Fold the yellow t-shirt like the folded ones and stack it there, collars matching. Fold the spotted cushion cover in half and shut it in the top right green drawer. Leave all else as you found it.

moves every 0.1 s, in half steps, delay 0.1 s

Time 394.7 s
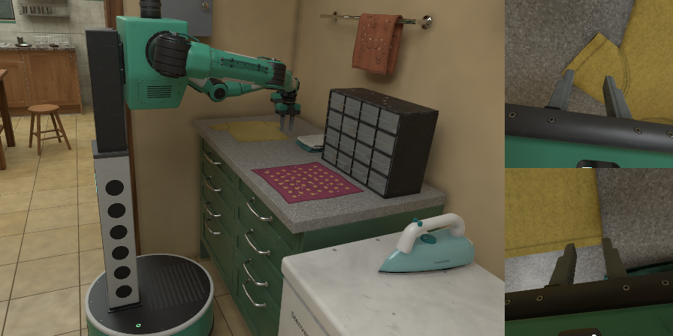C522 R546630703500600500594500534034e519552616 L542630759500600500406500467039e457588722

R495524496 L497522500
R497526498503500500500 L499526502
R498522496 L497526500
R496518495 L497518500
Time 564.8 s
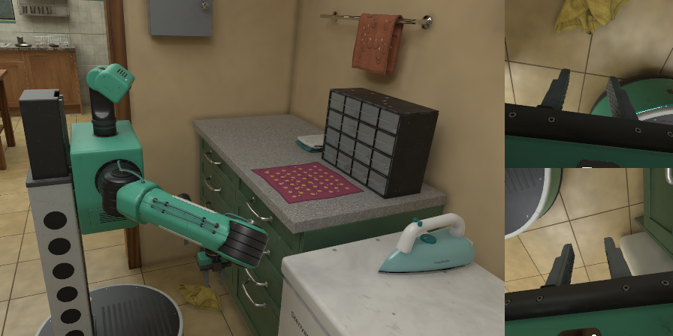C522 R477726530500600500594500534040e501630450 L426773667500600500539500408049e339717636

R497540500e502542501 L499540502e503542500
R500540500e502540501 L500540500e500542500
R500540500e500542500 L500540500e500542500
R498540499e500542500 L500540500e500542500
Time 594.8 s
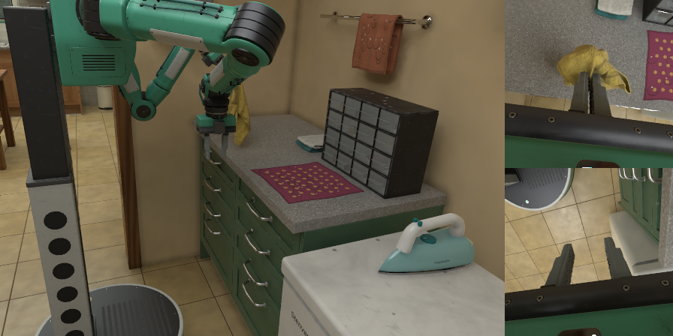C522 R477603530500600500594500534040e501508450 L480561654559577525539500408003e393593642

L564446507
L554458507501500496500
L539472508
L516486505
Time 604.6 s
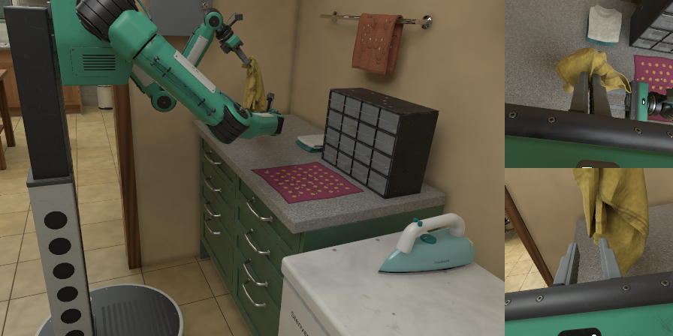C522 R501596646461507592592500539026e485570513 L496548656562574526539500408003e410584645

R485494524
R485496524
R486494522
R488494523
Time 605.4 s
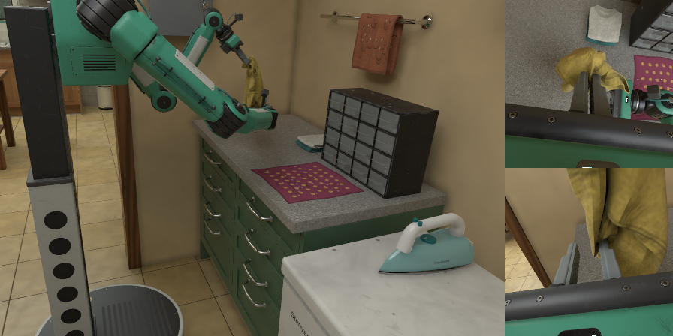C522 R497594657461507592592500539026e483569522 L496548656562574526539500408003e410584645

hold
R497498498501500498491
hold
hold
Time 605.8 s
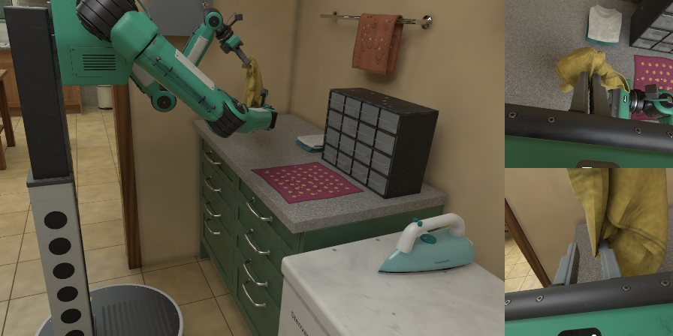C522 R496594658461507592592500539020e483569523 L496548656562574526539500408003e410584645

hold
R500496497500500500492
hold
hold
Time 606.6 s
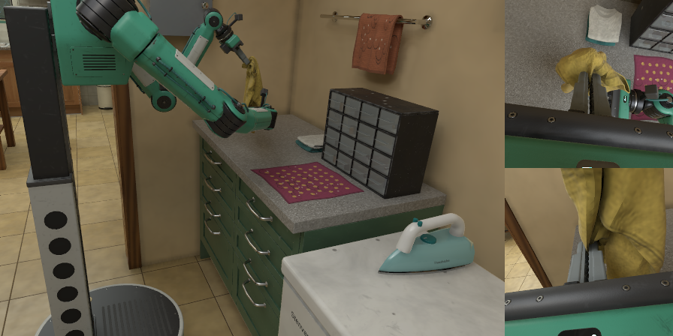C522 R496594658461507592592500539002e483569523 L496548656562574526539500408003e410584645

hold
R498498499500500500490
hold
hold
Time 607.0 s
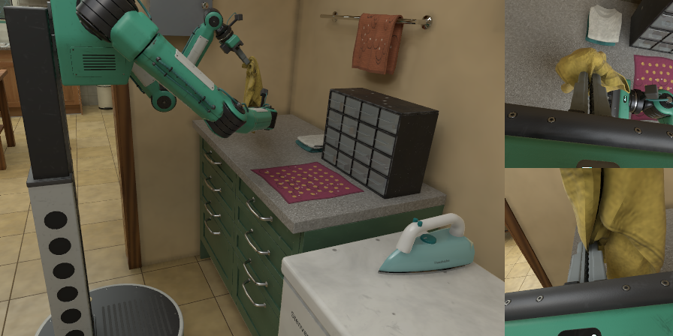C522 R496594658461507592592500539002e483569523 L496548656562574526539500408003e410584645

hold
R498498496
hold
hold
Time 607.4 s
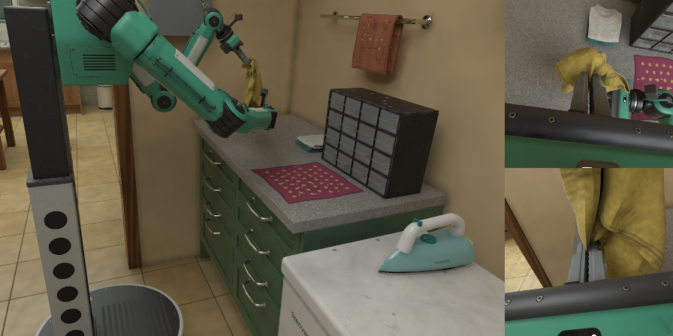C522 R496594658461507592592500539002e483569523 L496548656562574526539500408003e410584645

hold
R505494484498500499500 L498500499500498500500
R512490467496500499500 L497502500
R520484445492500497500 L496504499502498501500
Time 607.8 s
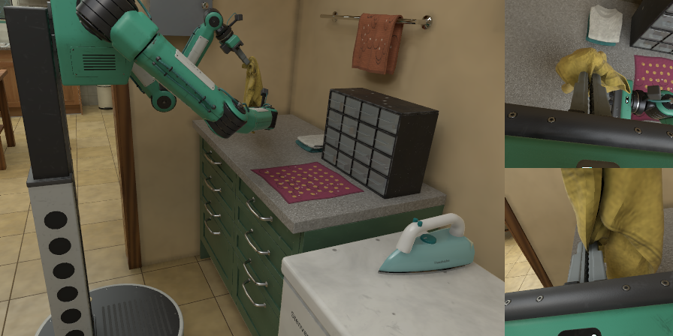C522 R497594656461508592592500539002e483569521 L496548657562574526539500408003e410584645

R524480433491500496500 L496506499
R526476430491500496500e541466433 L496506502
R528472431489500495500 L495508504
R527470433489500495500 L495508504
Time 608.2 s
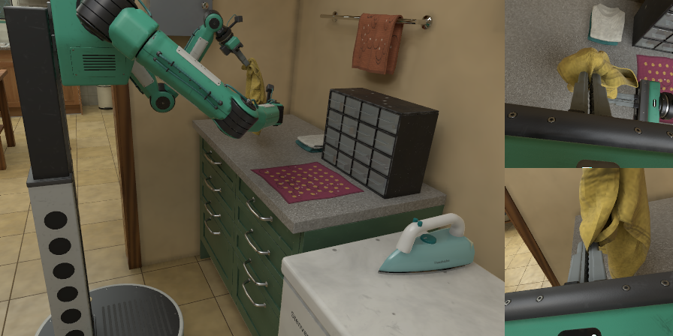C522 R503590642462516591592500539002e491564508 L496550657561574527540501408003e409585645

R525468434488498496500 L495506504
R523464438486498495500 L495506504
R521456441485500494500 L495506504
R520450445485500494500 L495508504
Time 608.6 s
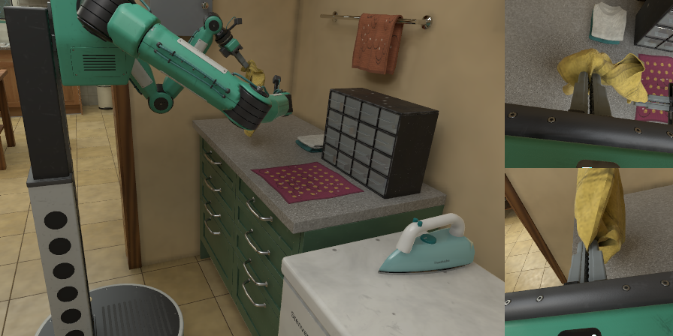C522 R508583628462526589592500539002e499554494 L495552658561574527540501408003e407586645

R517442453483500493500 L495508504
R513436465483498493500 L495508504
R510432473485498494500 L496506505
R508430479485500494500 L496506505
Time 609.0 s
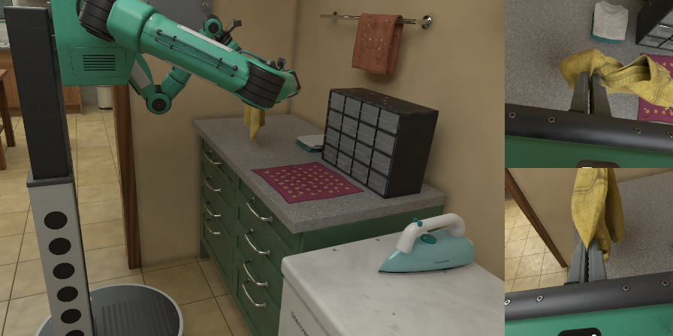C522 R512570619464539585592500539002e506538484 L495554659561574527540501408003e405587645

R507426480486500492500e521418491 L495506504
R505426484488500493500e518420496 L495506504
R503424485486500495500 L495508504
R504424488486500495500 L495508504
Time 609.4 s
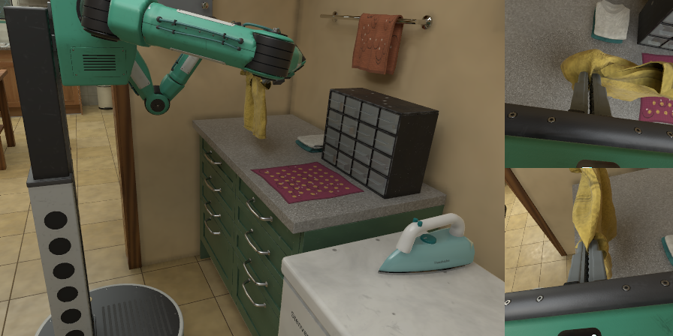C522 R514555615466549580592500539002e510520480 L495556660561574527540501408003e403588645

R500424493488498493500 L495508504
R497424500488498493500 L495508504
R494424508486500495500 L495508504
R489428519486500495500 L495506504
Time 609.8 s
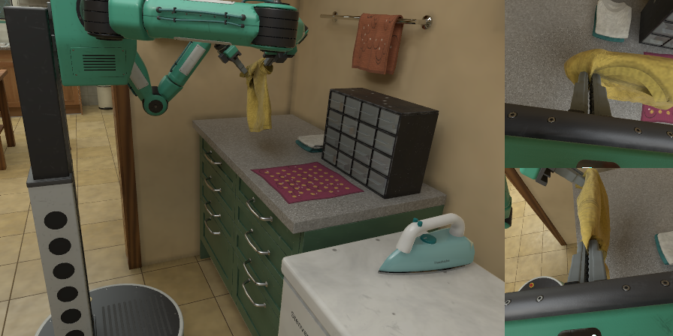C522 R515539614468558575592500539002e512505481 L494558661561574527540501408003e401589645

R485434531488500493500 L494508505
R481440540489500495500 L495508506
R476444547491500496500e498444560 L495508506
R475448551491500496500 L496508505
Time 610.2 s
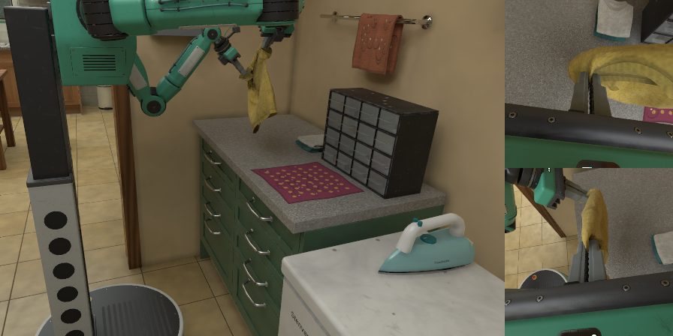C522 R511525621470566569592500539002e512492489 L494560662561574527540501408003e400590645

R474454553494500495500 L495506504
R478466544495500496500 L496504502
R485476531 L497504500
R491486516
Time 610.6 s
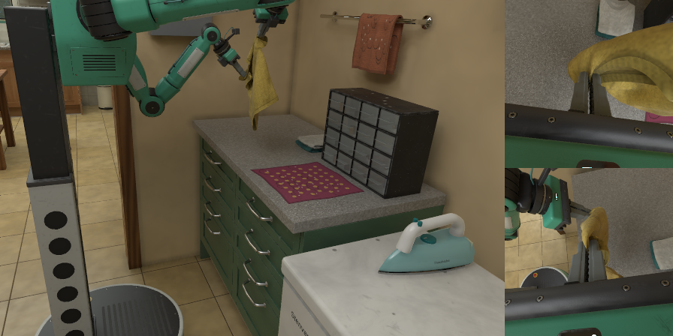C522 R507517632472570565592500540002e511482502 L493562663561574527540500408003e398590645

R496494502500502500500
hold
hold
hold
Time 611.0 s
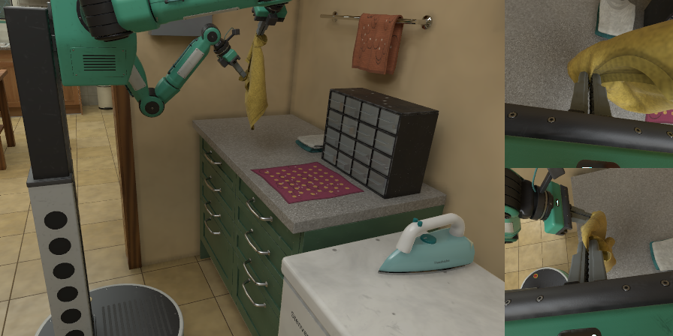C522 R506516633472570565592500539002e511481504 L494562663561574527540501408003e398590645

hold
hold
hold
hold
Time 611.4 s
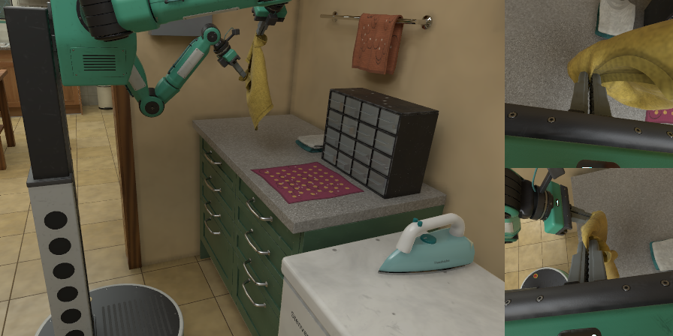C522 R506516633472570565592500539002e511481504 L493562663561574527540500408003e398590645

hold
hold
hold
hold
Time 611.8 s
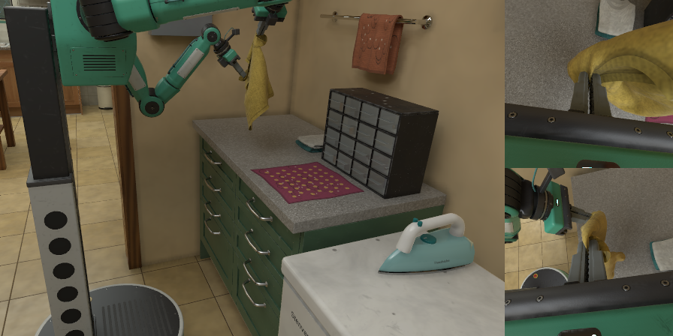C522 R506516633472570565592500539002e511481504 L493562663561574527540501408003e398590645

hold
hold
hold
hold
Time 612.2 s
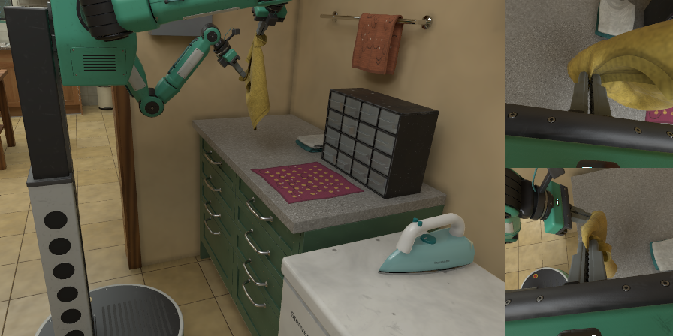C522 R506516633472570565592500539002e511481504 L493562663561574527540500408003e398590645

hold
hold
hold
hold
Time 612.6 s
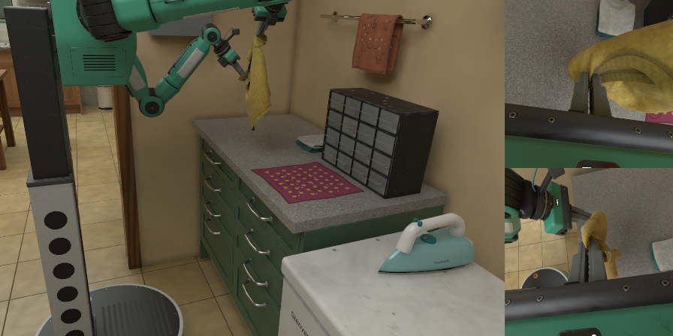C522 R506516633472570565592500539002e511481504 L493562663561574527540500408003e398590645

hold
hold
hold
hold
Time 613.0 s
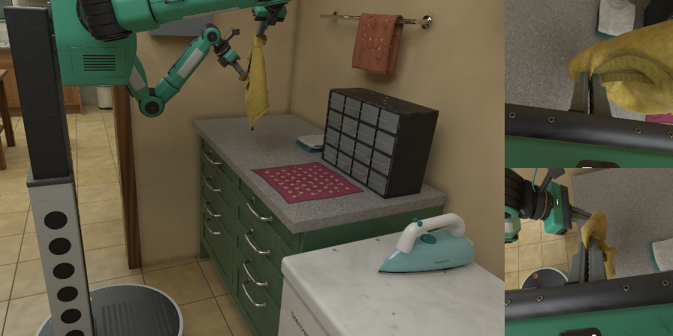C522 R506516633472570565592500539002e511481504 L493562663561574527540500408003e398590645

hold
hold
hold
hold
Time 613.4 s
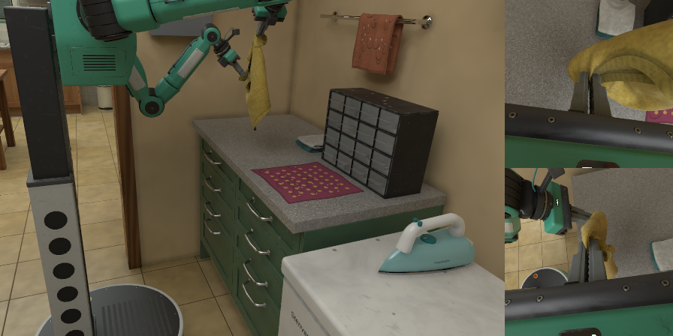C522 R506516633472570565592500539002e511481504 L493562663561574527540500408003e398590645

hold
hold
hold
hold
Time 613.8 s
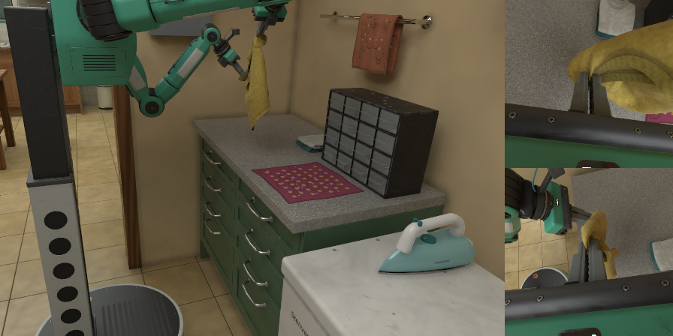C522 R506516633472570565592500539002e511481504 L493562663561574527540501408003e398590645

hold
hold
hold
hold
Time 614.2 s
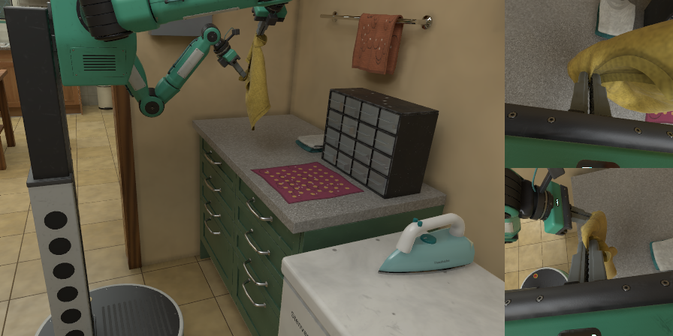C522 R506516633472570565592500539002e511481504 L493562663561574527540500408003e398590645

hold
hold
hold
hold
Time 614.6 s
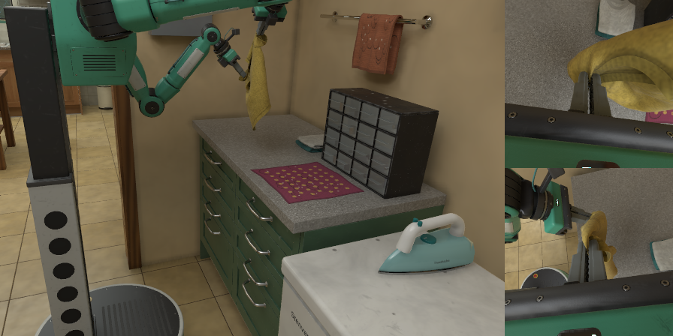C522 R506516633472570565592500539002e511481504 L493562663561574527540500408003e398590645

hold
hold
hold
hold
L497498500500500500516
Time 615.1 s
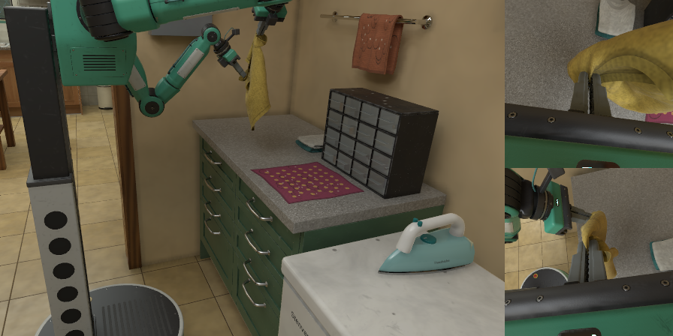C522 R506516633472570565592500539002e511481504 L493562663561574527540500408003e398590645

hold
hold
L497498498
L498498496500500500510
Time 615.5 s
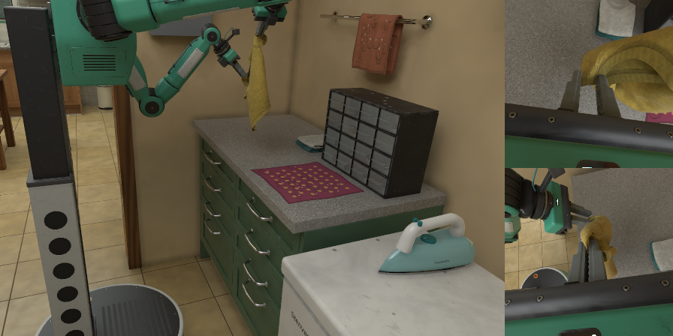C522 R506516633472570565592500539002e511481504 L493562663561574527540500408019e398590645

hold
L496496499500500500508
L486490505497500498500
L473482510494498495510
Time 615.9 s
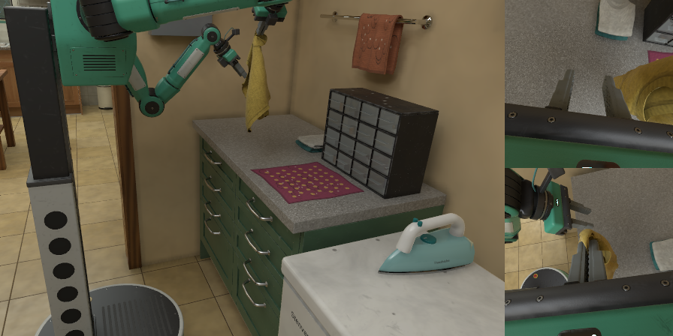C522 R506516633472570565592500539002e511481504 L493562663561574527540500408037e398590645

L461482513486492492500
L453484517477488488500
L457490515473486486500
L463498513472484487500
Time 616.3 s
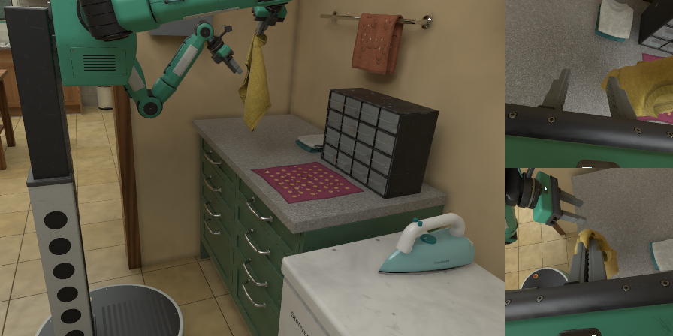C522 R506516633472570565592500539002e511481504 L486559666564573522544488411047e395592644

L472506507471484486500
L478514506469484488503
L484518505469484488500
L485522504470484490500
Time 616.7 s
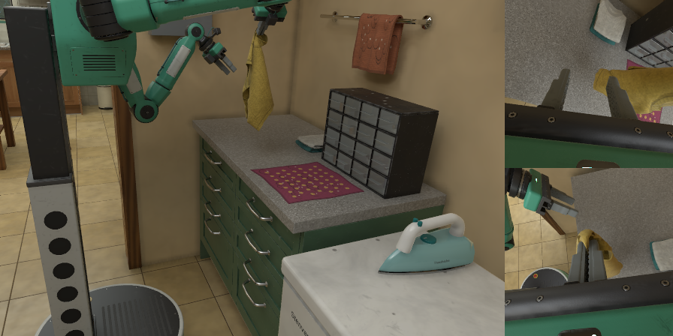C522 R506516633472570565592500539002e511481504 L480560669569571514552464422050e392595636

L486524502470484490500
L488524503470484490500
L489524502469486492500
L489526502468486494500
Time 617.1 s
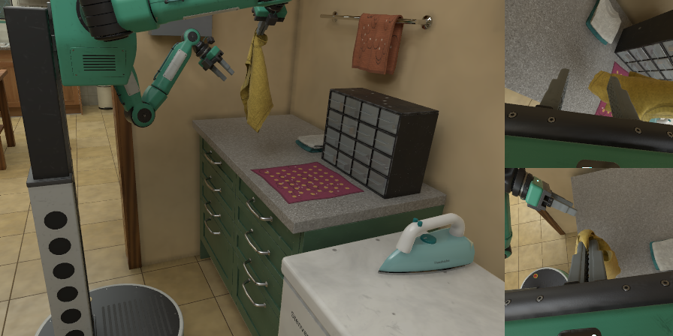C522 R506516633472570565592500539002e511481504 L477566670574568506556444439050e391598626

L490526503468486494500
L490526503468486494500
L492526501466486495500
L492526501467486498500
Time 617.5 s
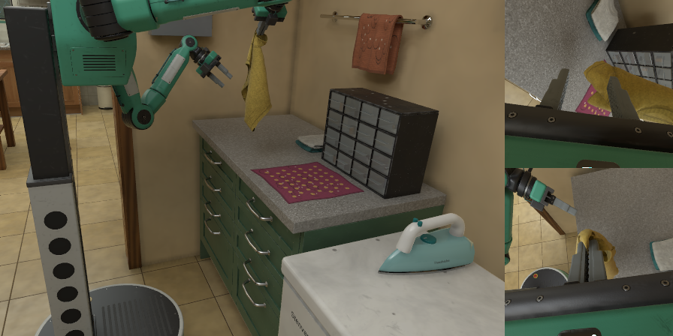C522 R506516633472570565592500539002e511481504 L475572671577564497559429462050e391598618

L493524500467486498500e506498482
L493522500467488498500e492502497
L493522500467488498500e494502498
L492522501467488498500e494502498
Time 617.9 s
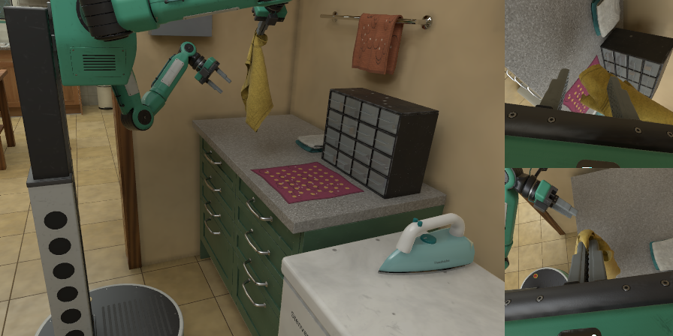C522 R506516633472570565592500539002e511481504 L474577671578561489560421487050e392598613

L496522499467488501500e490502503
L497520498466488502500e494500501
L498520496466488502500e494502501
L498518493466488502497e489504505
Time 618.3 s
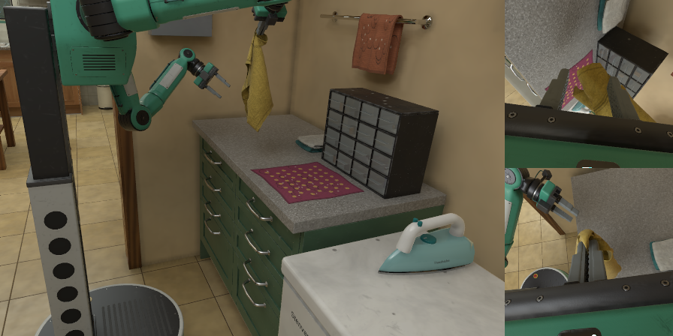C522 R506516633472570565592500539002e511481504 L474582671579558481560421513050e390599613

L498520493466488502497e494502501
L498518493466488502500e498500499
L499518492466490502500e502500497
L499518492466490505500e500500500
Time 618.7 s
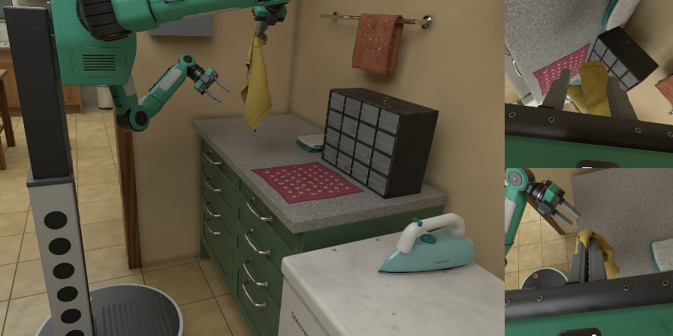C522 R506516633472570565592500539002e511481504 L474587670580553474560430539047e388599613

L501518491466490505500e504498498
L500518490466490505500e497500500
L501518488465490507497e488502506
L501518488467492508500e485504511
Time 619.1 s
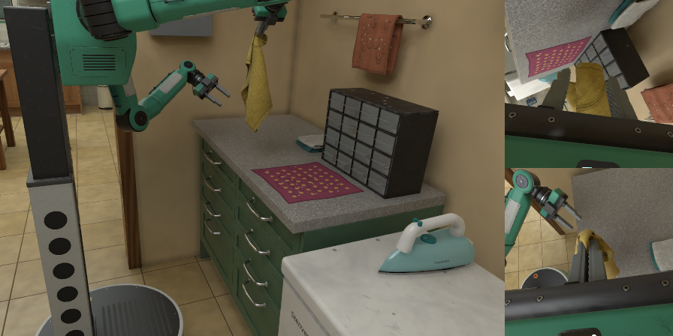C522 R506516633472570565592500539002e511481504 L474591668581549466558445559047e387599612

L502516487467492508500e495502504
L502516487467492508500
L503516485467492508500e505498496
L505516484466492510496e492502504
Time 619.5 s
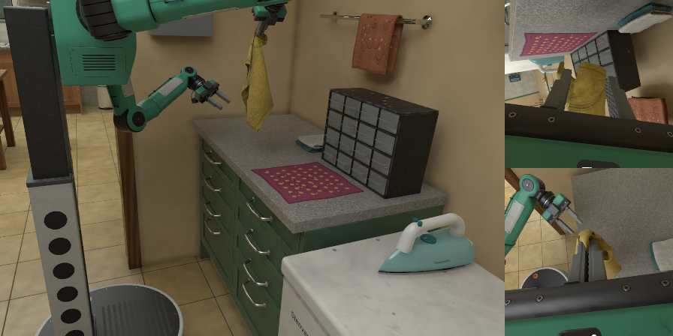C522 R506516633472570565592500539002e511481504 L475596666580545460557466575044e386600612

L503518485466492510500e496502502
L502516487466492510500
L502512487474494508500e508498496
L501508488481496506500e498500503
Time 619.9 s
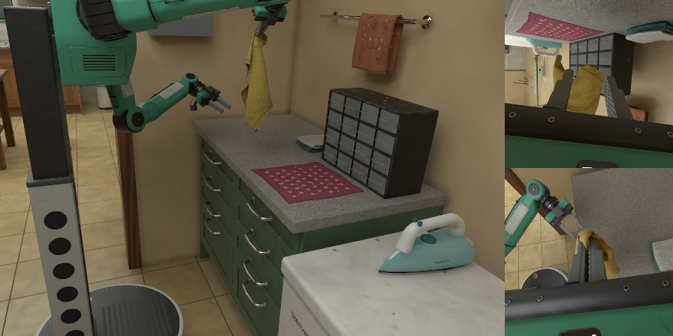C522 R506516633472570565592500539002e511481504 L476600663579539453554491584040e386600611

L500504493489498505500e495500506
hold
L498498499
hold
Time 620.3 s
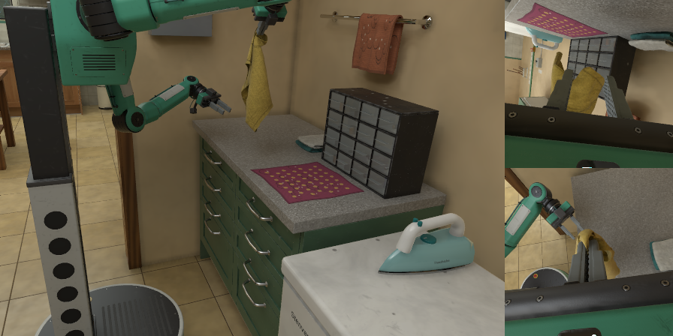C522 R506516633472570565592500539002e511481504 L477601661579538451552501585040e385600611

hold
hold
hold
hold
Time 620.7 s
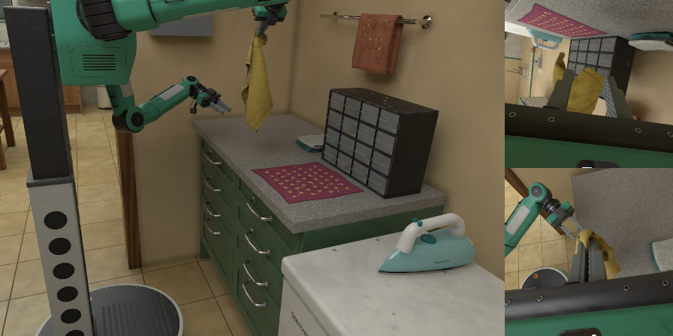C522 R506516633472570565592500539002e511481504 L477601661579538451552501585040e385600611

L494480501498500493500
L489460502495500489500
L486446502492500487500e490502517
L486436502490500483500e485504524
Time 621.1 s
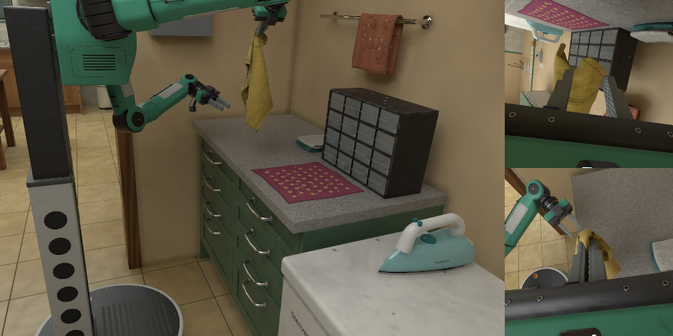C522 R506516633472570565592500539002e511481504 L475595662581532451552500585040e385600611

L485432504490502483500
L485434504490502483500
L488442503492500484500
L489454502492500487500
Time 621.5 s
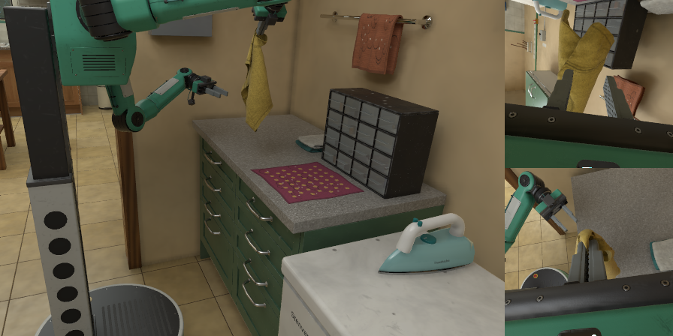C522 R506516633472570565592500539002e511481504 L472582663583519448553500585040e384600614

L493472500
hold
hold
hold
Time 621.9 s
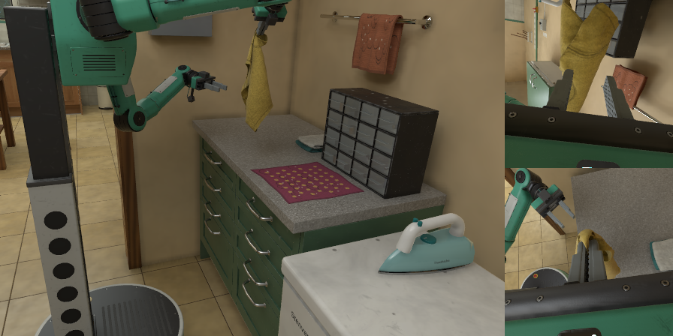C522 R506516633472570565592500539002e511481504 L472577663584514448553500585040e385600614

hold
hold
L498498496
hold
hold
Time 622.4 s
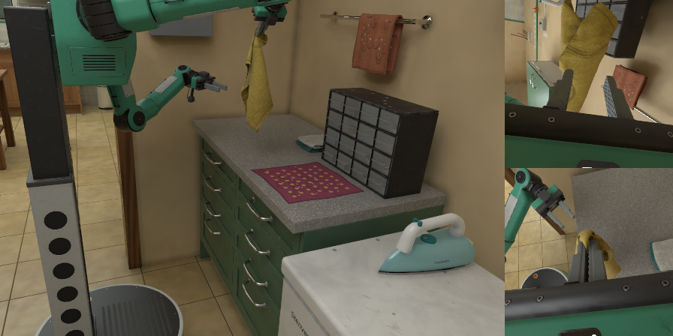C522 R506516633472570565592500539002e511481504 L472577663584514448553500585040e385600614

hold
Le487502511
Le452506532
L498498499e428508551
Le421504561
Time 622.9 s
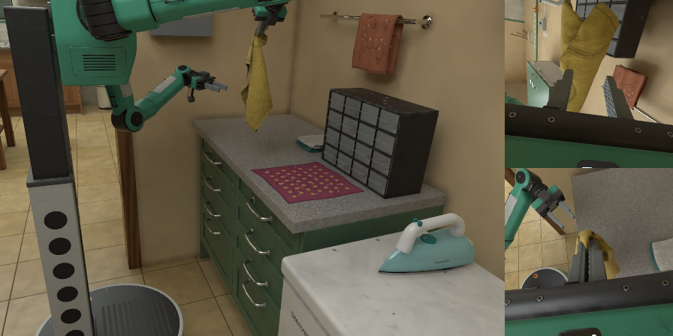C522 R507516633472570565592500539002e511481504 L472577663584514448553500585040e380601617

Le421498564
Le426492567
Le428486571
Le433480572
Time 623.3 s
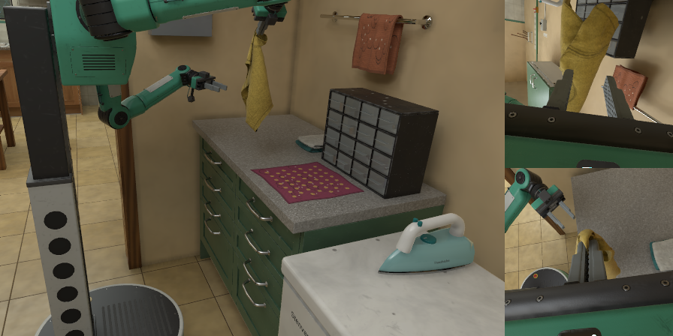C522 R506516633472570565592500539002e511481504 L472577663584514448553500585040e363601631

Le436472575
L498496499e442466576
Le448462578
L500498497501500498500e452458576
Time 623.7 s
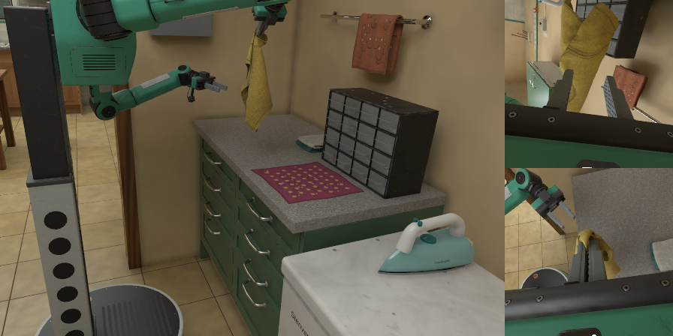C522 R506516633472570565592500539002e511481504 L472577663584514448553500585040e348595647

Le459452574
Le464448573
Le470446572
Le477446570
